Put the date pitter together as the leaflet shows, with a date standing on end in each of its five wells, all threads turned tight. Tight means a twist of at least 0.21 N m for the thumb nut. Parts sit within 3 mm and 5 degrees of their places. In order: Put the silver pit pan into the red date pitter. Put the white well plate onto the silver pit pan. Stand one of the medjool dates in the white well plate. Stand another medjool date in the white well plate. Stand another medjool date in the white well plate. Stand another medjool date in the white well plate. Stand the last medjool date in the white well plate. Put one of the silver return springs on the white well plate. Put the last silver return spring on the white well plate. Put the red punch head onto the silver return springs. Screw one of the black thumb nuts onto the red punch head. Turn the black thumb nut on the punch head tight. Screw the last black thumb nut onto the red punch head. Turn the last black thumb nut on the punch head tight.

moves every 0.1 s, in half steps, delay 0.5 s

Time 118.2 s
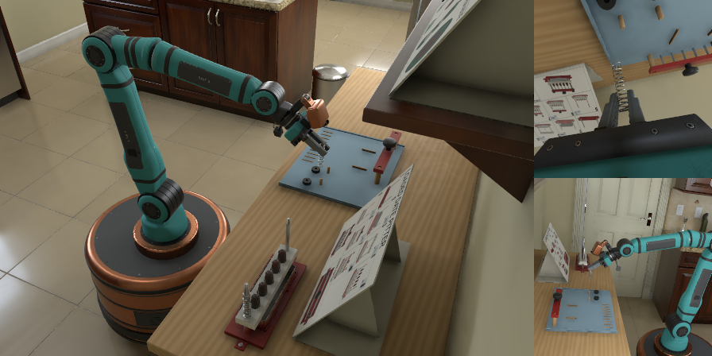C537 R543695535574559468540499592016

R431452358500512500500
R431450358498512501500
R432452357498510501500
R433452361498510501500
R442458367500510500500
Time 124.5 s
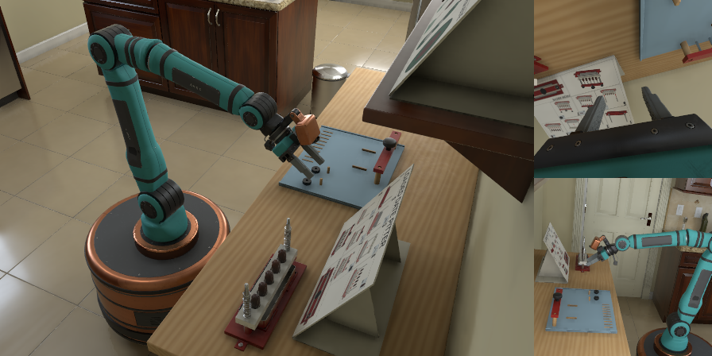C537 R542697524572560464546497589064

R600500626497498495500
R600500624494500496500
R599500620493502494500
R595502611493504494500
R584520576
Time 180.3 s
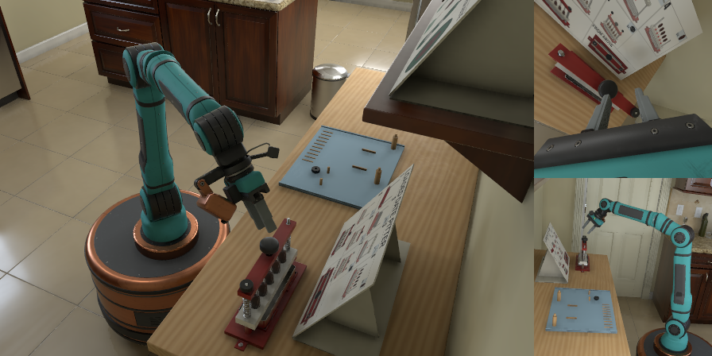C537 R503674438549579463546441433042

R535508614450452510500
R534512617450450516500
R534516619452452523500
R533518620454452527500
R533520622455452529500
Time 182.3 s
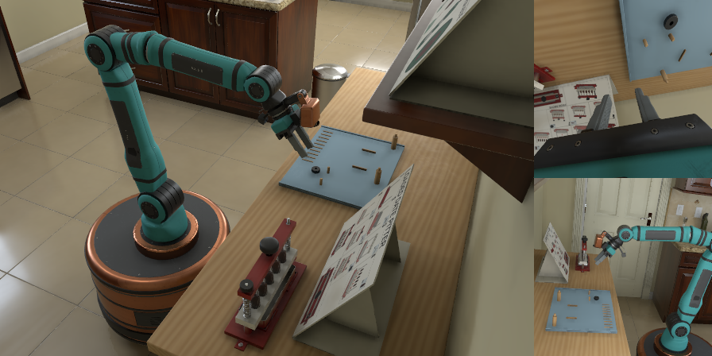C537 R532694538551583478532506595042

R510552578507452550500
R509550563505458545500
R519554538505472529500
R530560512504488516500
R533554496503498505500
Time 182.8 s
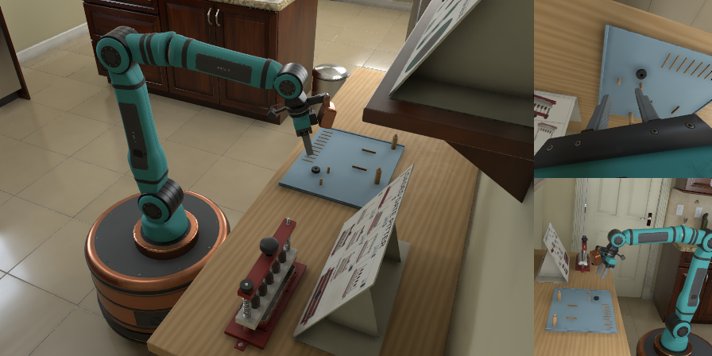C537 R535707558520598495489507599042

R524538491
R510518495
hold
hold
R498498499
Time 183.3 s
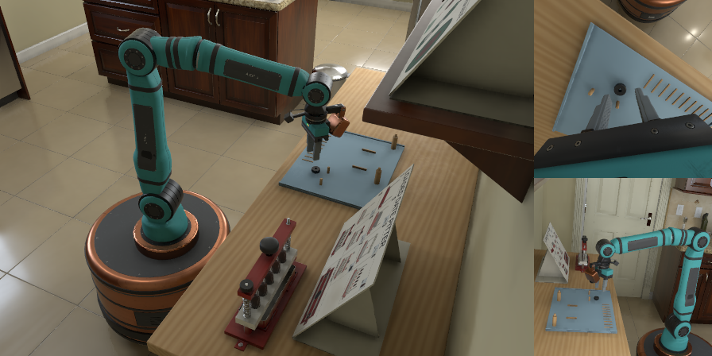C537 R541720566500600499469500595042

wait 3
R496498499
hold
R497498497
hold
hold
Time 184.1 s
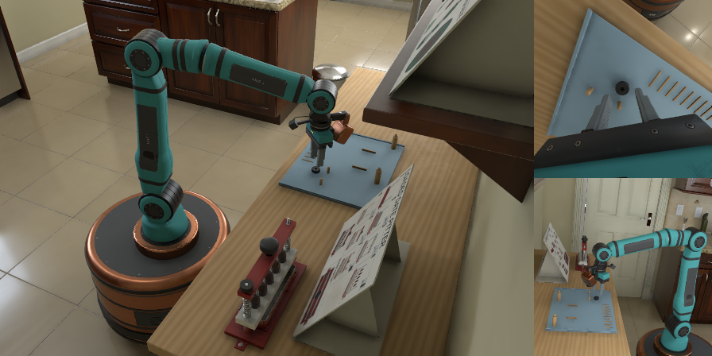C537 R542722565500600500469500595042

hold
R497506501
R497516501
R497530501
R498536499
R498536499
R498528499
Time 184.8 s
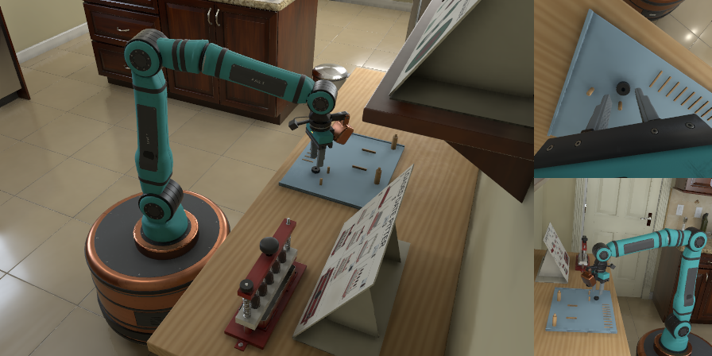C537 R542722565500600500469500595042

R496516501
hold
hold
R498496499501500498479
hold
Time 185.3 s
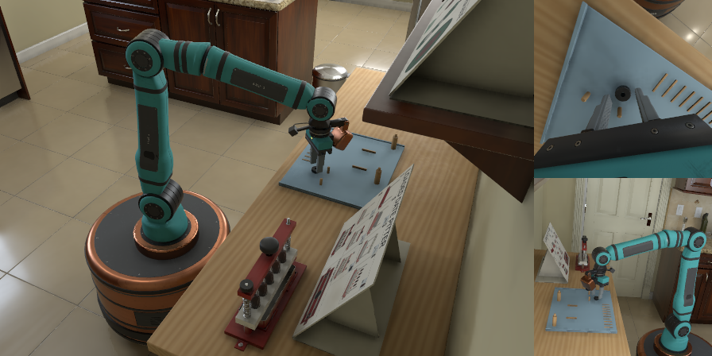C537 R542730565500600500469500595042

hold
hold
hold
R497498501500500500494
hold
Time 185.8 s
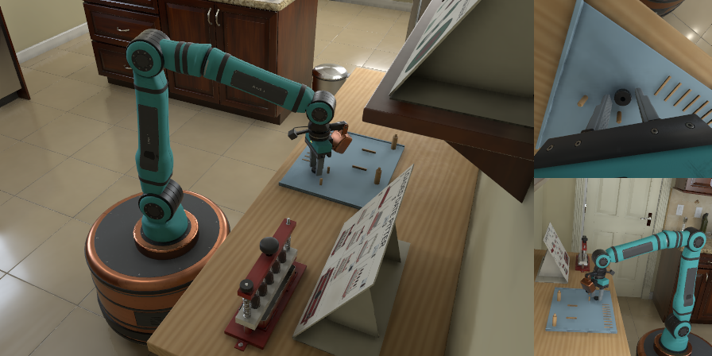C537 R542731565500600500469500595029

hold
R498484499
R498468499
R497440497
R496420492499500497500
R493422475488492484500
R491436455479482468500
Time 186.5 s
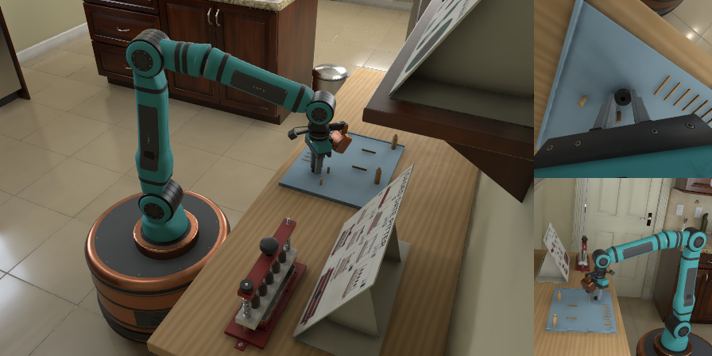C537 R542731565500600500469500595026

R489454437470472452500
R488460427464470446500
R489464422463468443500
R488462422462468443500
R483458413458466450500
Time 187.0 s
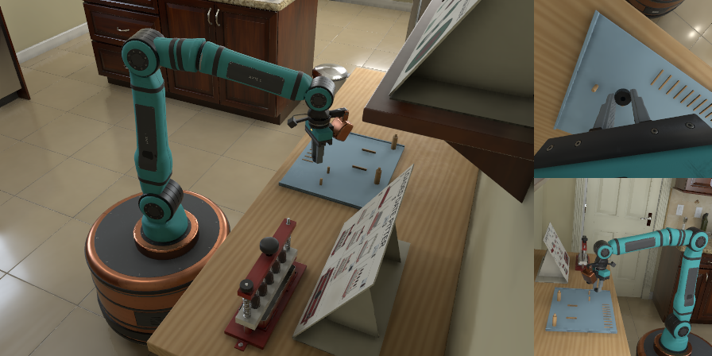C537 R542717561508600495465508593026

R476454402452466458500
R470448389445464468500
R465446382442464476500
R461444376441464488500
R457446371445466502500
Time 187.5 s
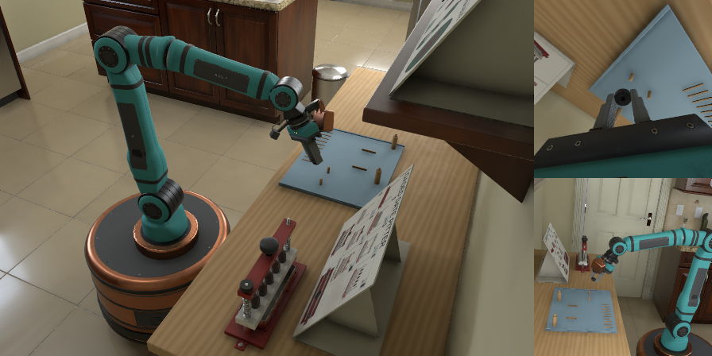C537 R540709544550583477455548576026

R453446364448466514500
R450446362451466524500
R450450367458464538500
R449454373471462550500
R451460383481464559500
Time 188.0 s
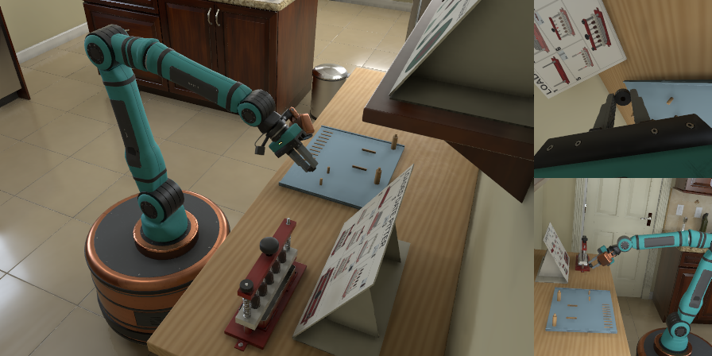C537 R533697519570562465448578535026

R450464393489464560500
R456470409500466560500
R459474424512468562500
R461478434523470565500
R461480439526470564500
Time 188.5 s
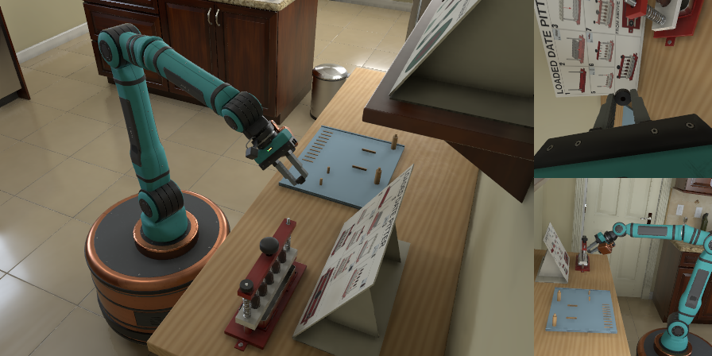C537 R522687490562571467423564495026

R462480442525470563500
R466482448524472560500
R490500455516472544500
R515522461510474527500
R530534473504478512500
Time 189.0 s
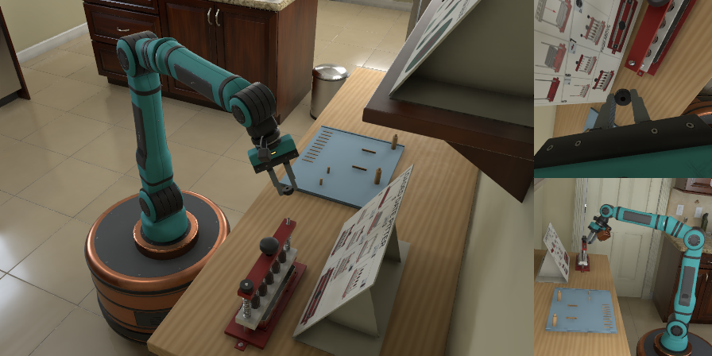C537 R513681473529595486406525476026

R528530481500484504500
R517518492
R507506499
hold
hold
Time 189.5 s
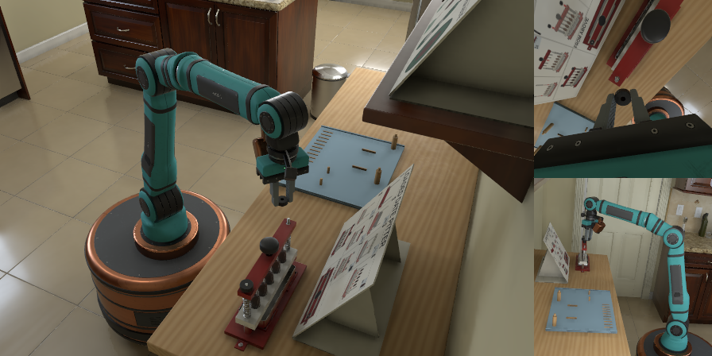C537 R512682462500600500409500458026

hold
hold
hold
R500498504
hold
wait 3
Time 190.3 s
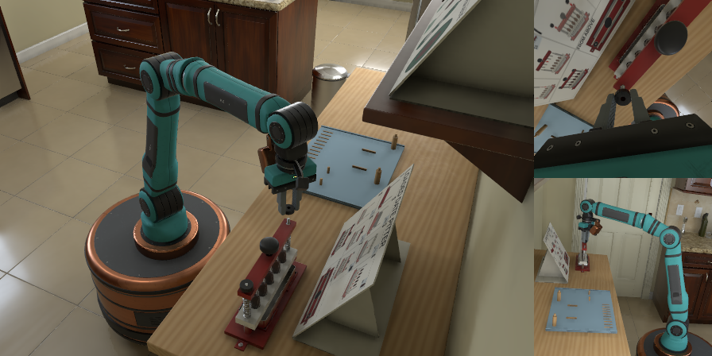C537 R514685461500600500411500454026

R499500502
R500504500
R500508500
R500510500
R499510502
R498508504
R498508504
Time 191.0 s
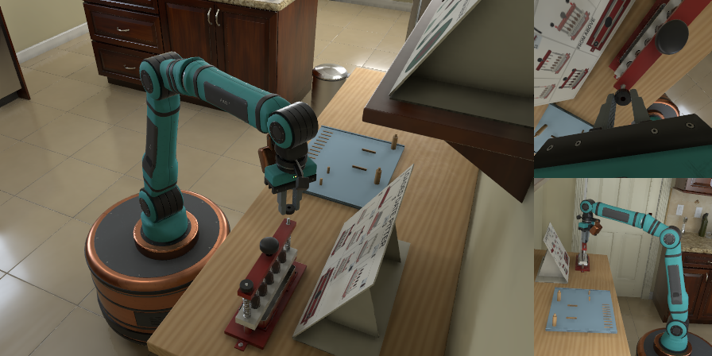C537 R515685461500600500411500454026

R499510502
R499510502
R499510502
R499510502
R499510502
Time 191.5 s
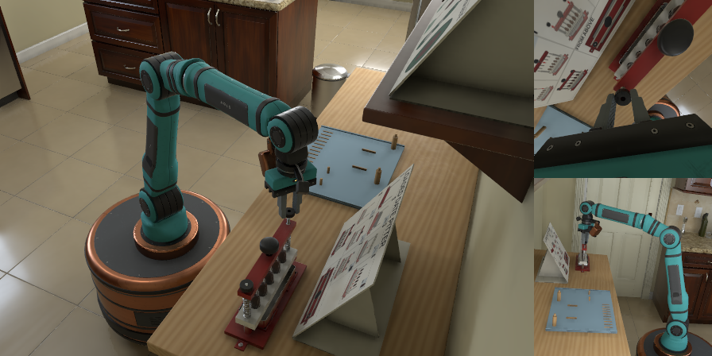C537 R515688461500600500411500454026

R499510502
R498508504
hold
R499500502
hold
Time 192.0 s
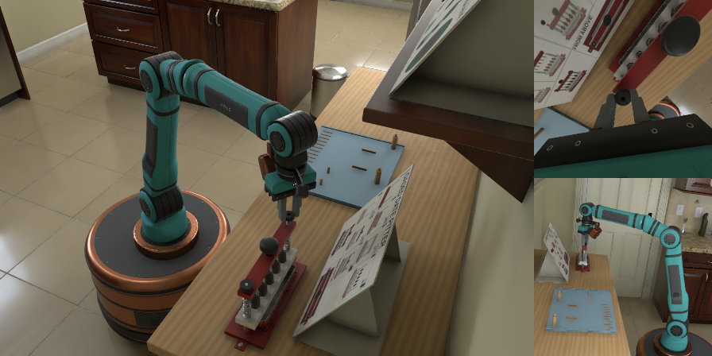C537 R515691461500600500411500454026

hold
hold
hold
hold
hold
R499498502500544500500
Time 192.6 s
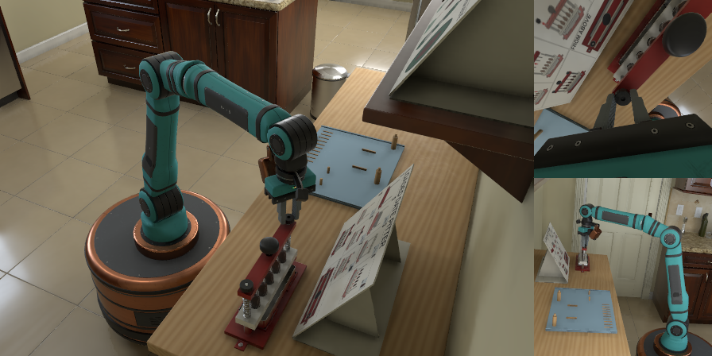C537 R515692461500600500411500454026

R499498502500590500500
R499498502500626500500
R500498502500630500500
R500498502500630500500
R498498502498630500500
R499498503498632501500
R499498503500632500500
R500498503500632500500
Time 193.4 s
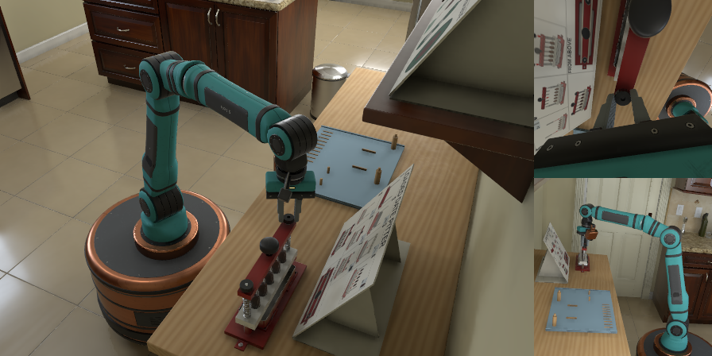C537 R515692461500600500401500516026

R499498502500630500500
R499498502500630500500
R500498502500630500500
R500498502498632500500
R498498502498632500500
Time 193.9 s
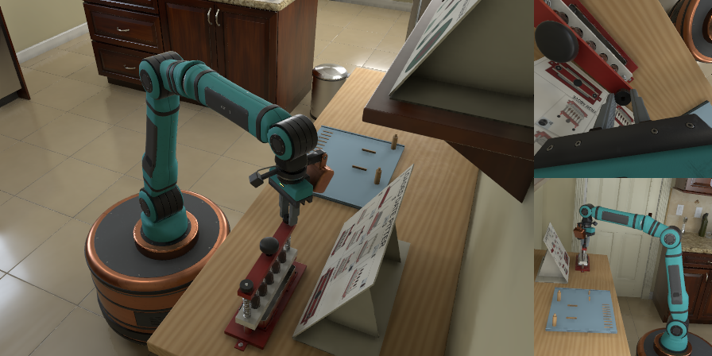C537 R515692461500600500462500593026

R499498503498630501500
R498498501500630500500
R499498501500630500500
R499498502500632500500
R499498502497632501500
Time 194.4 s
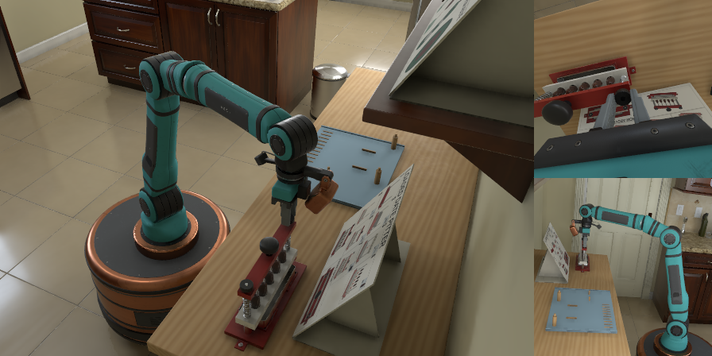C537 R515692461500600500559500581026

R500498502500630502500
R500498502500630500500
R499498502500630500500
R499498503500632500500
R498498501500632500500
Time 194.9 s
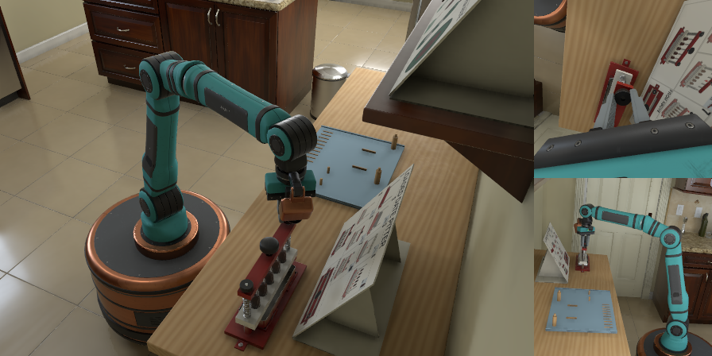C537 R515693461500600500598500482026

R499498502500632500500
R499498502500630500500
R499498502500630500500
R500498502500630500500
R500498502500610500500
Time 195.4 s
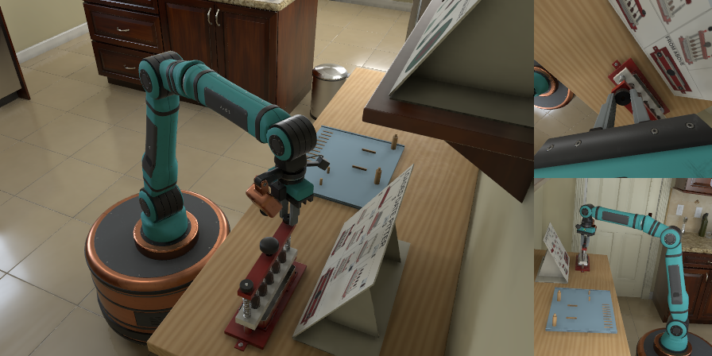C537 R515693461500600500546500411025

R499498503500568500500
R499498503500528500510
hold
hold
R498498501
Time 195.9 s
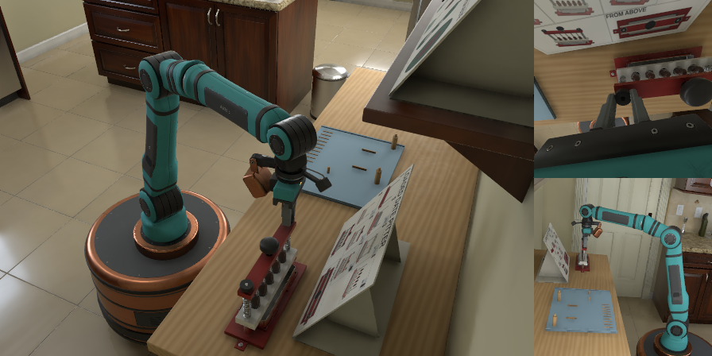C537 R515693461500600500446500416025

R498498501500478500500
R498498501500436500500
R500498503500396500500
R499496503500374500500
R499496503500368500500
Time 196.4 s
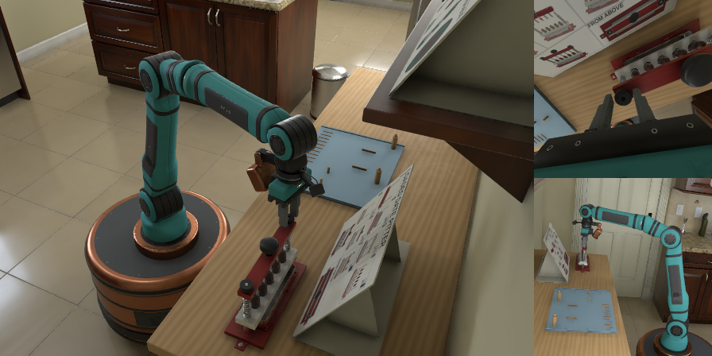C537 R515693461500600500440500420035

R498496502500366500500
R500498502500368500500
R499498502500368500500
R499498502500368500500
R497498503500368500500
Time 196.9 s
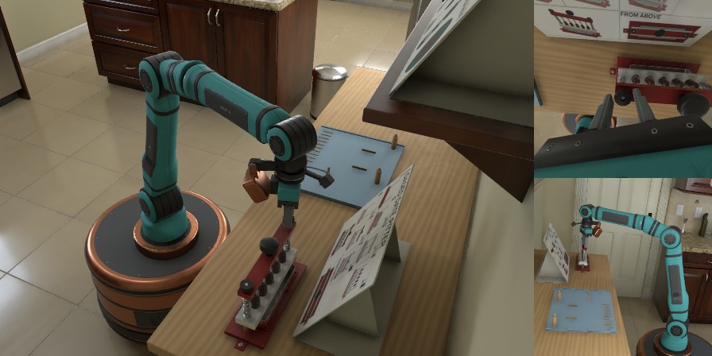C537 R515693461500600500509500400035

R500498503499368498500
R499498503499368498500
R499498502500368498500
R498496502500368500500
R500496502500368500500
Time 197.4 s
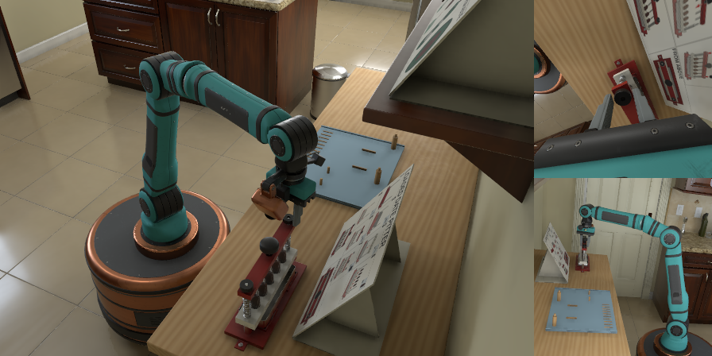C537 R515693461500600501590501456035

R499496502500368500500
R499498502500368500500
R499498501500368500500
R498498501500368500500
R499498503500368500500
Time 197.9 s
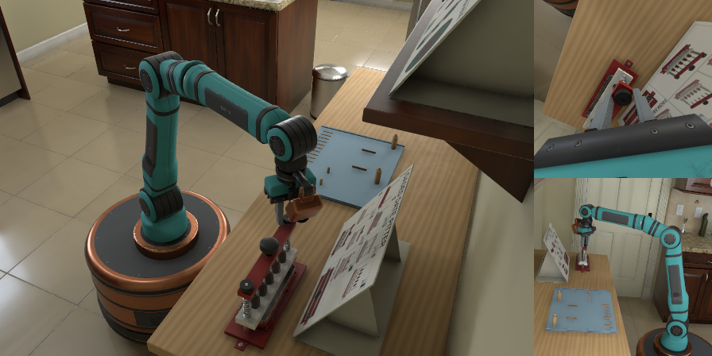C537 R515693461500600500584500554035

R498498502500368498500
R500498502500368498500
R498496501500368500500
R499496502500368500500
R499496502502366501500
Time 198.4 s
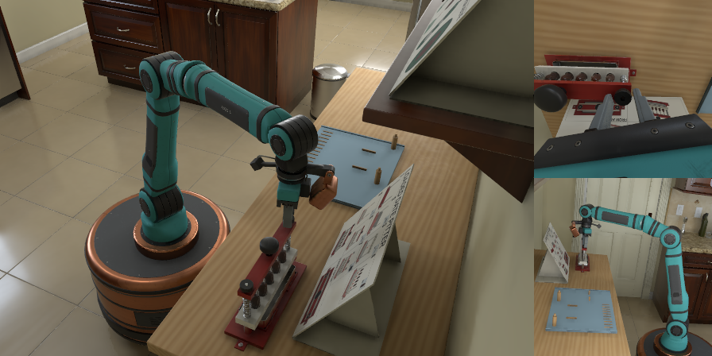C537 R515693461499600500497500600035

R498498501500366500500
R498498501500368500500
R499498502500376500500
R500496502500408500500
R502498502500444502486
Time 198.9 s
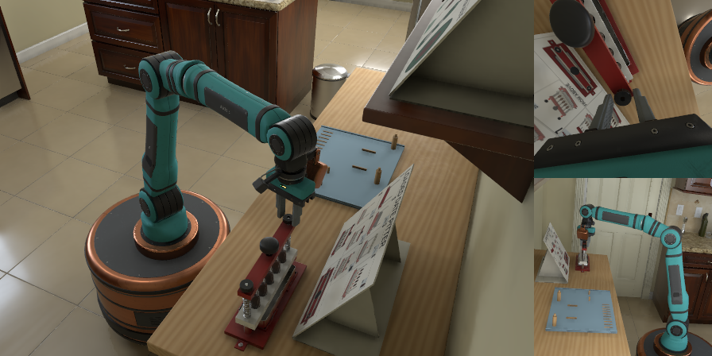C537 R515693461500600500413500549035

R500498502500476500500
hold
hold
R499498502500500500494
hold
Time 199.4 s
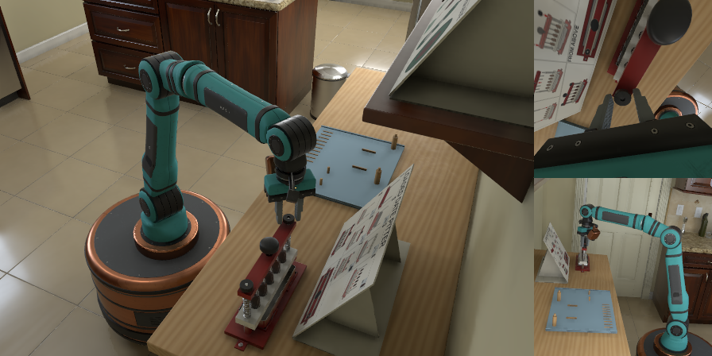C537 R515693461500600500405500469027

hold
R499498504500548500500
R499498504500594500500
R499498502500630500500
R498498502500634500500
R498498502500634500500
R499498503500634500500
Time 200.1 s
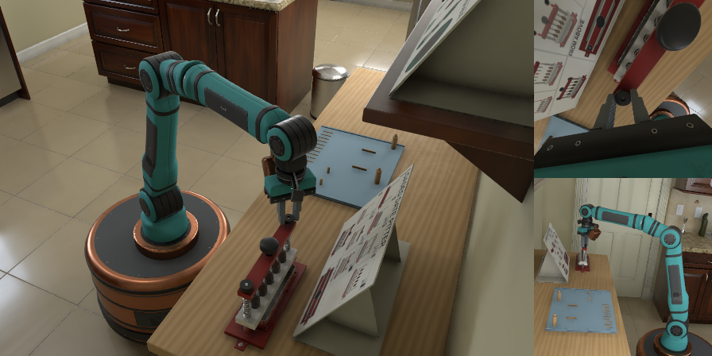C537 R515693461500600500405500470026

R499498503500634500500
R500498503500636500500
R500498503500634500500
R499498502500634500500
R500498502500634500500
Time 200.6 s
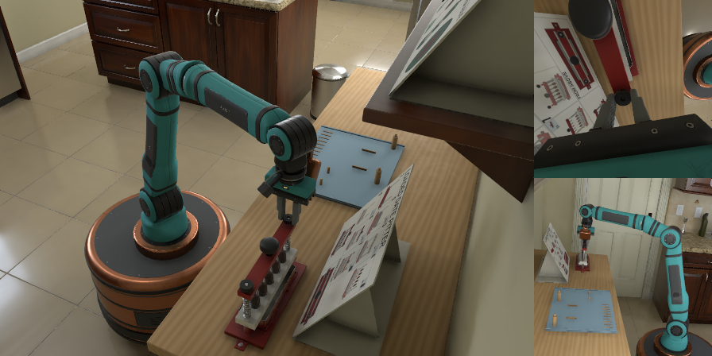C537 R515693461500600500425500566026

R500498502500636500500
R500498502500636500500
R499498503500634500500
R500498503500634500500
R499498501500634500500
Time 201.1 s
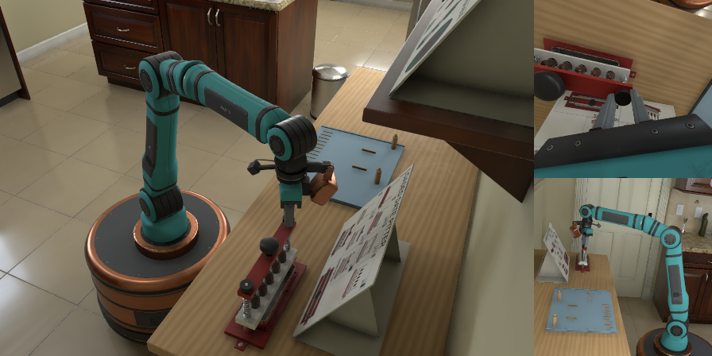C537 R515693461500600500519500598026

R499498502500634500500
R499498502500634500500
R500498502500634500500
R498498502500636500500
R499498502500636500500
